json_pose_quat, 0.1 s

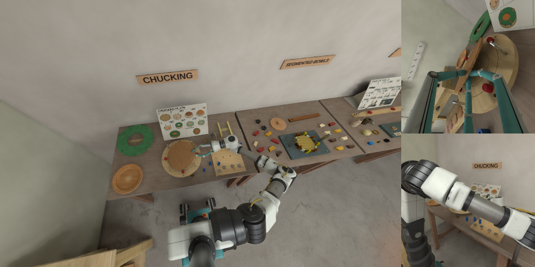R 495 -30 107, 2 97 -26, 0 -26 -97, 0, tips 0 -10 198, 4 3 199, -3 3 198. Base. Head -10 58. Camera 90 -21 1004, 52 -9 -85, -17 -98 0
{"arm": {"position": [0.495, -0.030, 0.107], "rotation": [0.609, -0.793, 0.005, -0.008], "gripper": 0.000, "thumb": [0.000, -0.010, 0.198], "index": [0.004, 0.003, 0.199], "middle": [-0.003, 0.003, 0.198]}, "base": [0.000, 0.000, 0.000], "head": [-0.174, 1.012]}

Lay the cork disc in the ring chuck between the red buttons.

{"arm": {"position": [0.495, -0.031, 0.104], "rotation": [0.603, -0.798, 0.007, -0.006], "gripper": 0.046, "thumb": [0.000, 0.017, 0.187], "index": [-0.029, -0.016, 0.179], "middle": [0.029, -0.017, 0.179]}, "head": [-0.173, 1.012]}
